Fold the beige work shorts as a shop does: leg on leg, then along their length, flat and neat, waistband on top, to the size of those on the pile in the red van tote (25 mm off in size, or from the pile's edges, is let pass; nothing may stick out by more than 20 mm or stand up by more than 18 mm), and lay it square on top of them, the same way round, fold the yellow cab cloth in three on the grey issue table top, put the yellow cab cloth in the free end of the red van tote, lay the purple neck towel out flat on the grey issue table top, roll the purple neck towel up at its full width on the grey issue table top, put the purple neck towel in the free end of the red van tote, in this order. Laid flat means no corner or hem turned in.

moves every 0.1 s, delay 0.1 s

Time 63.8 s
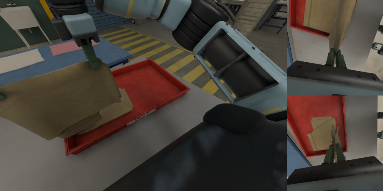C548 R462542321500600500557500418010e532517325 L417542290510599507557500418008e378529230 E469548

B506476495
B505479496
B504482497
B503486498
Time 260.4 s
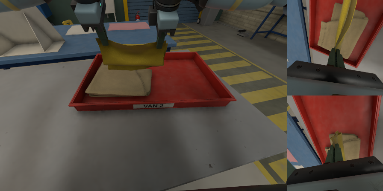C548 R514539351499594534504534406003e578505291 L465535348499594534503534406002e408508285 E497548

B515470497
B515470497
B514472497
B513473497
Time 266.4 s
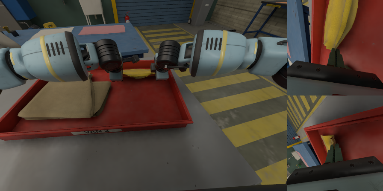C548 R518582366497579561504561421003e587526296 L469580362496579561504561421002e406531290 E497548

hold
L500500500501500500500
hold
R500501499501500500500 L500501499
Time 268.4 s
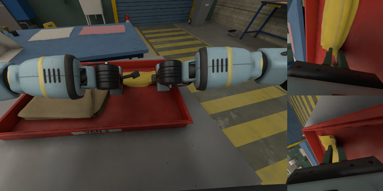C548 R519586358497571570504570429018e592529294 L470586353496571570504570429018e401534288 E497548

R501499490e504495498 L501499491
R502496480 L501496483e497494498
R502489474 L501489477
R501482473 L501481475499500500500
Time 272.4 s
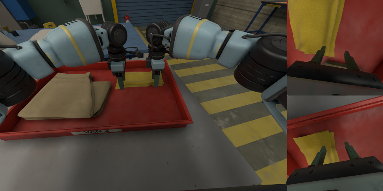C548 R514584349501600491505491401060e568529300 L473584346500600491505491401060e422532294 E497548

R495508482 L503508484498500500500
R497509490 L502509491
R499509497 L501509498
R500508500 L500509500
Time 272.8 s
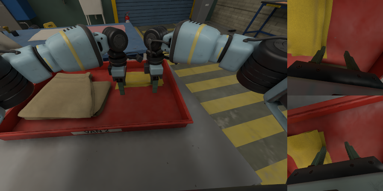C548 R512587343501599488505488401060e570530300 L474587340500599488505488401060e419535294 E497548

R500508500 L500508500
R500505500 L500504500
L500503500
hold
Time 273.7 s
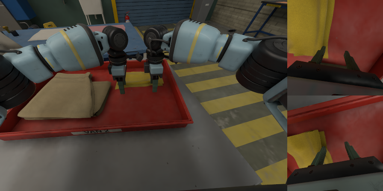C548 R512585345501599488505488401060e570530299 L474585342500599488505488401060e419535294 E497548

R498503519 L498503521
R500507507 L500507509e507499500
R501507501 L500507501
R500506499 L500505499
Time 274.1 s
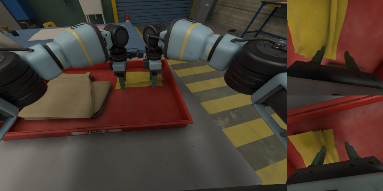C548 R512586351501599488505488401060e563531300 L474587349501599488505488401060e426535295 E497548

R500504499 L500504499
R500503498 L500502498
R501503496 L500501495
R501502493 L500500492
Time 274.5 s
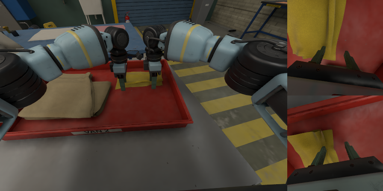C548 R511587350500599488505488401060e563531300 L474588348501599488505488401060e426535295 E497548

R501501491 L501500491
R501500491 L501500490
R501501491 L501500489
R501501490 L501500490
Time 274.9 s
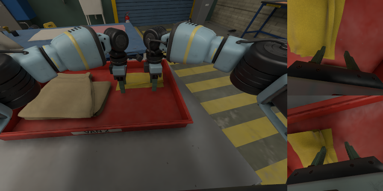C548 R512587347501599488505488401060e567531300 L474588344500599488505488401060e422535295 E497548

R501500491 L501500491
R501499492 L500499492
R500494493 L500493493
R500488494 L500487495
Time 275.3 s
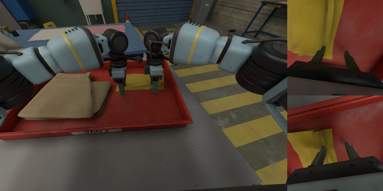C548 R512587343501599488505488401060e570531300 L474588340500599488505488401060e419535294 E497548

R500490496 L500490498
R500496499
L500500500
hold
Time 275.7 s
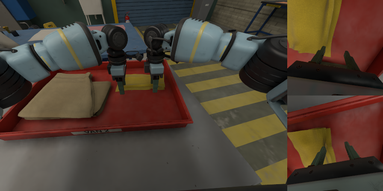C548 R512584342501599488505488401060e571529299 L474584339500599488505488401060e418534294 E497548

L500499502501500500540
R501498500 L502498515503500500540
R502496502 L504498528506500500540
R504493504 L505498531507500501500
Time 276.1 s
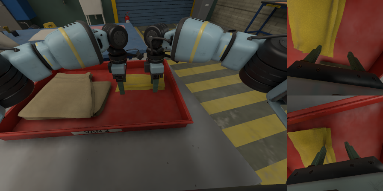C548 R512583342501599488505488401060e571529299 L475584343501600491505491401091e420533294 E497548

R506491504 L505498528507500501500
R507489505 L505499523508500500500e513496502
R508488506 L505500518507500500500e510495501
R510484509 L505505513505500500500
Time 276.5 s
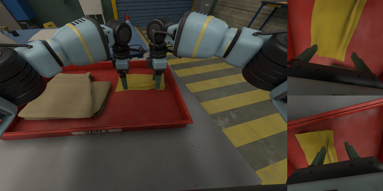C548 R515579344501599488505488401060e572527299 L477583354500600501505501400110e427533295 E497548

R512482511 L505511509
R509487508 L503514505
R504494503 L502511501
L500508500
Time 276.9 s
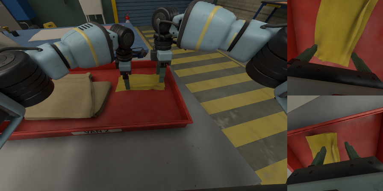C548 R519574347500599488506488401060e572525298 L479588358500600504505504400110e431534295 E497548

R501500500 L500506500
R501500500 L500504500
L500502500
hold
hold
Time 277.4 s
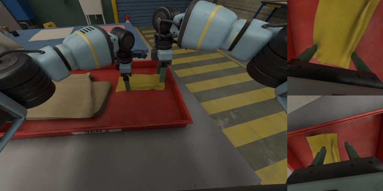C548 R519573347501599488505488401060e572524298 L479590358500600504505504400110e431536296 E497548

L500502499500500500497
L500502498
L500502498500500500497
L500502498
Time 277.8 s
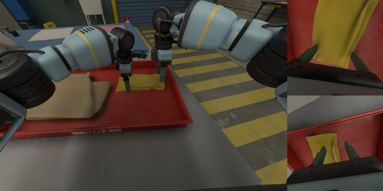C548 R519573347501599488505488401060e572524298 L479590357500600504505503400104e431536296 E497548

L500502498501500501497
L500502498
L500502499501500500497
hold
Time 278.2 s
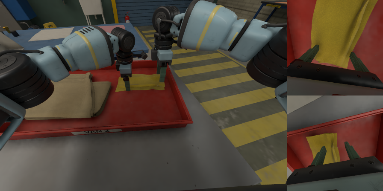C548 R519573347501599488505488401060e572524299 L479590356499600504505504400097e430535296 E497548

L500502500500500500497
hold
L500502500500500500497
hold
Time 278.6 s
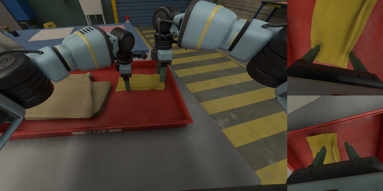C548 R519573347501599488505488401060e572524298 L479590356500600503506503400091e430536296 E497548

L500502501499500500497
L500503500498500500500
L500503500499500500497
L500502500
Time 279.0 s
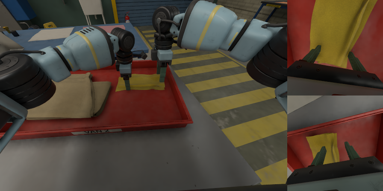C548 R519573347501599488505488401060e572524299 L479590356500600501506501400086e431536296 E497548

L500502500500500500497
L500502499
L500502498500500500497
L500502497
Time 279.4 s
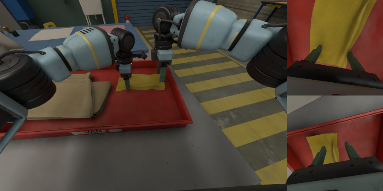C548 R519573347501599488505488401060e572524298 L479590356500600501505501400080e431536296 E497548

L500502496501500500497
L500502496
L500502497500500500497
hold
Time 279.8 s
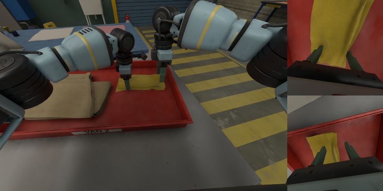C548 R519573347501599488505488401060e572524299 L479590354500600502505502400074e429536296 E497548

hold
R500499502 L500498500
R501497503 L500492500
R501496505502500500500 L500484500
R502496506505500500500 L500478499501500500503
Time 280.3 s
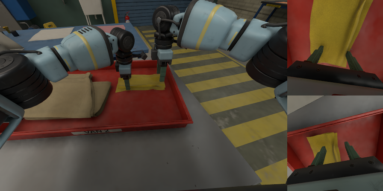C548 R520573348501599488505488401060e572524298 L479589354500600501506501400074e429535295 E497548

R503496507508500501500 L499473496502500501500
R504497507509500501500 L498470494502500501500e491481496
R504498507509500501500e511495498 L498471493502500500500
R503499505507500500500e509494497 L498476494
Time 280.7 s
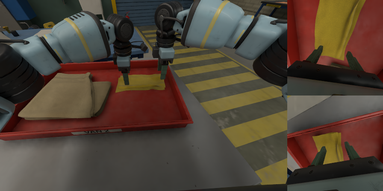C548 R521571351500600498505498400060e575522298 L478577353500600504505504400077e427529295 E497548

R502498503504500500500 L499485496501500500500
hold
hold
hold
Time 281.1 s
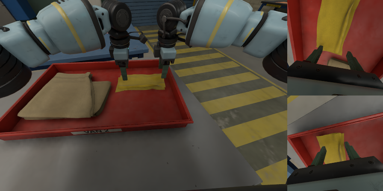C548 R522570352500600505505505400060e578521297 L478570351500600505506506400077e425525294 E497548

hold
L500500500
L503506499499500500460
L510517497498500500460
L513524496497500500460
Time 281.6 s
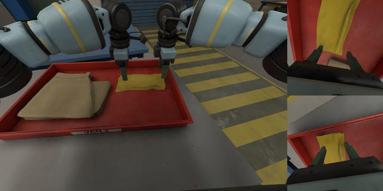C548 R522570352500600505505505400060e578521297 L478571351500600505506505400077e425525294 E497548

L512523496497500500468
L510520496
L507518497499500499500
L504516498
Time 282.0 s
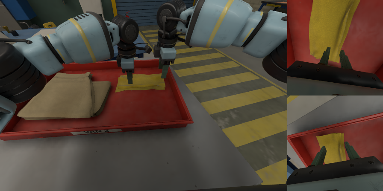C548 R522570352500600505505505400060e578521297 L483581349499600501506501400031e429531295 E497548

L503513499499500500500
L502512499
L501511499
L500508500
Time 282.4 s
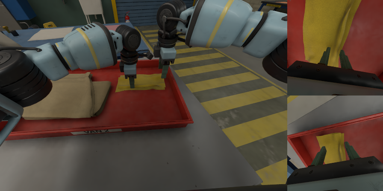C548 R522570352500600505505505400060e578521297 L485587348500600500506500400031e430534295 E497548

L499504500
hold
L500500500
hold
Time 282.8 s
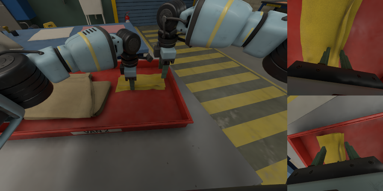C548 R522570352500600505505505400060e578521297 L485589348500600500506500400031e430535295 E497548

L500500500500500500497
L500500499
L500500498500500500497
L500500498
L500500498500500500497
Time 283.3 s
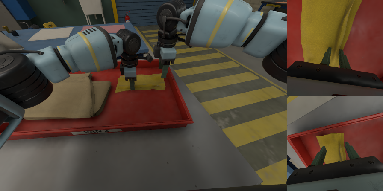C548 R522570352500600505505505400060e578521297 L485589348500600500506500400025e429535295 E497548

L500500498
L500500498500500500497
L500500498
L500500498500500500497e498496499
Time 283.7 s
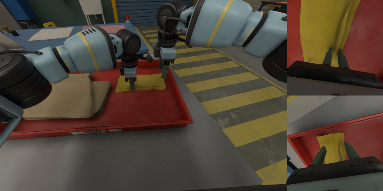C548 R522570352500600505505505400060e578521297 L485589347500600500506500400019e429535295 E497548

hold
L500500499500500500497
L500501498
L500500498500500500497
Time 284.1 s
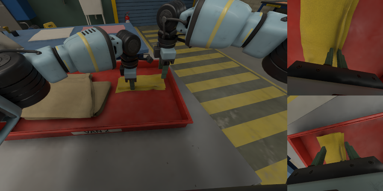C548 R522571352500600505505505400060e578521297 L485589347500600500506500400013e428535295 E497548

L500500498
L500500498500500500497
L501500498
L501500498500500500497
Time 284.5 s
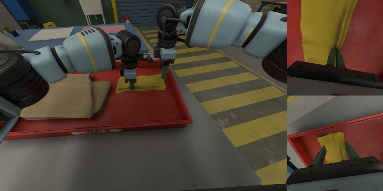C548 R522571352500600505505505400060e578521297 L485589346500600500506500400005e427535295 E497548

L500500499
hold
hold
hold
